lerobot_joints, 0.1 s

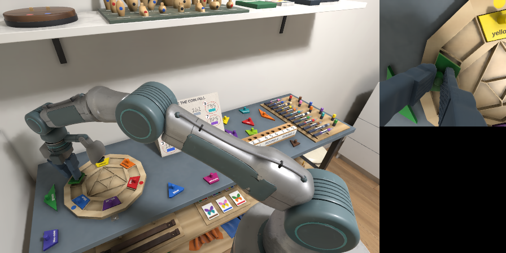R joints -20 63 50 -1 70 -108, 721 251 863, -3 -3 -100, -78 -63 4, 11. Torso joints 145. Base. Camera 68 364 1467, 53 -61 -59, -75 -66 1
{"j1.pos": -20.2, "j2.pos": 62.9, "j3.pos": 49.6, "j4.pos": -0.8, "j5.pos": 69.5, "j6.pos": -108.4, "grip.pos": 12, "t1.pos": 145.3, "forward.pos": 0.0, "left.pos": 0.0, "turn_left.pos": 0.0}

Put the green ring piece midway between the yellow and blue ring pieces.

{"j1.pos": -20.2, "j2.pos": 62.7, "j3.pos": 50.0, "j4.pos": -0.8, "j5.pos": 69.3, "j6.pos": -108.5, "grip.pos": 10, "t1.pos": 145.3, "forward.pos": 0.1, "left.pos": 0.1, "turn_left.pos": 0.0}
